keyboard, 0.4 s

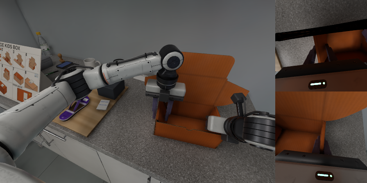R 312 421 311, 16 75 64, 97 0 -25, 9. L 97 392 332, 1 100 0, 97 0 -25, 40. Base. Head 25 38. Camera 444, 0 62 79, 100 0 0

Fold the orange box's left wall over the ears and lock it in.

R> x9 L> a10 f1 w3 x31
